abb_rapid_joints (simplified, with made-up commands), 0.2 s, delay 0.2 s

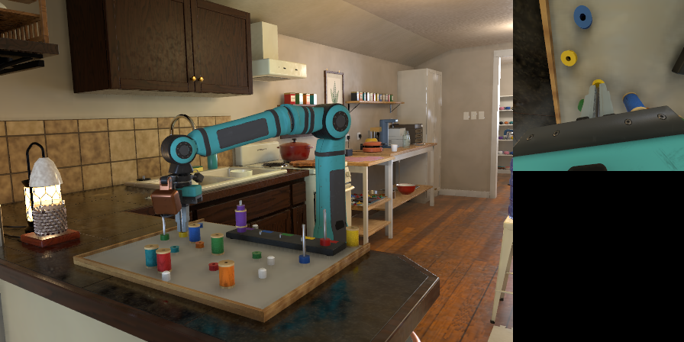R joints 0 -5 106 1 79 -43, 591 20 39, 0 0 -100, -68 73 0, 6. Camera 1010 1173 337, -50 -86 -12, -86 51 -4
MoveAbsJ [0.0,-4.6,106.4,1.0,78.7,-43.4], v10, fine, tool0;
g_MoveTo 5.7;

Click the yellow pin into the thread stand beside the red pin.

MoveAbsJ [-0.6,-5.3,103.3,1.0,82.4,-42.5], v150, fine, tool0;
g_MoveTo 0.0;
